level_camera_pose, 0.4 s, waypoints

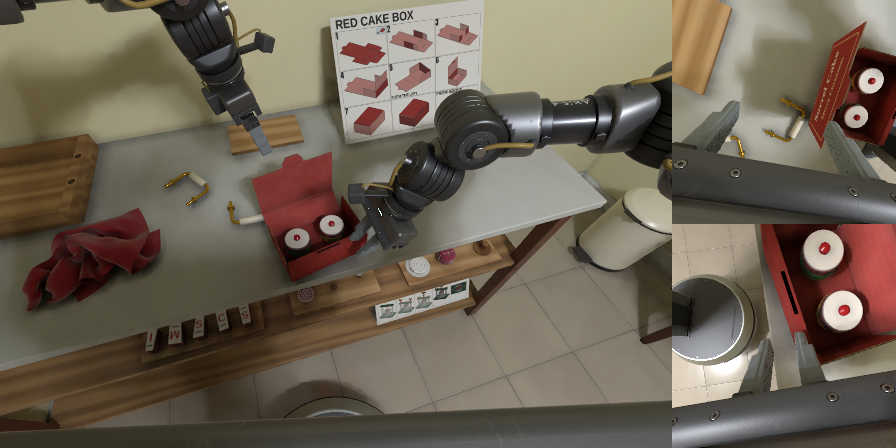R 47 518 328, -44 90 -3, -35 -14 93, 25. L -156 387 501, 15 98 16, 48 7 -88, 95. Base. Camera 588, 0 81 59, 100 0 0
R512630332456590497465486593025 L461597375515598516548507412095 B500500500

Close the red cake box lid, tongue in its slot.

R518630334456590498470488595025 L469597380516598515543507410095 B490500521
